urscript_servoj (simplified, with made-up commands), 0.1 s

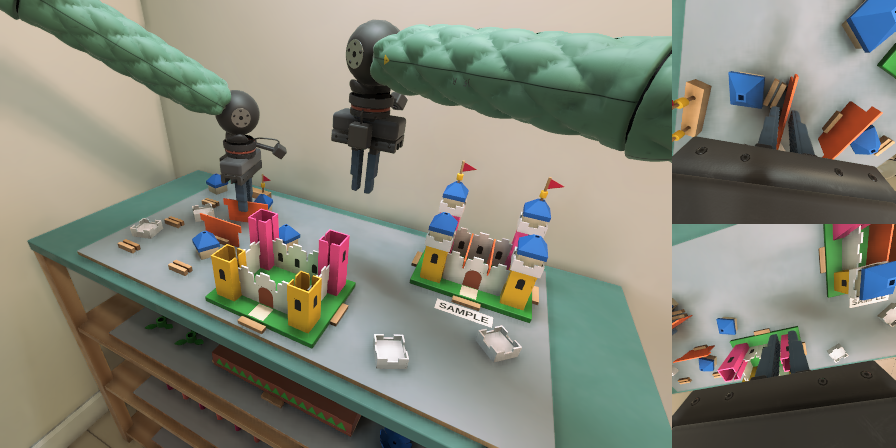R joints 60 17 -76 85 -119 90 63, 790 73 193, 0 0 -100, 1 -100 0, 13. L joints 74 45 -111 80 83 -56 -35, 814 370 60, 0 0 -100, -96 -26 0, 15. Torso joints 910. Base. Camera 259 -134 441, 78 37 -51, 46 -89 5
right: servoj([1.0420, 0.2974, -1.3348, 1.4803, -2.0823, 1.5756, 1.1042])
right: rq_move(224)
left: servoj([1.2997, 0.7832, -1.9440, 1.3952, 1.4477, -0.9840, -0.6159])
left: rq_move(220)
set_torso([0.910])
set_base([0.000, 0.000, 0.0000])

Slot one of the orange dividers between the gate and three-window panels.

left: servoj([1.3011, 0.7828, -1.9459, 1.3975, 1.4409, -0.9834, -0.6097])
left: rq_move(255)
set_base([0.000, 0.000, 0.0003])
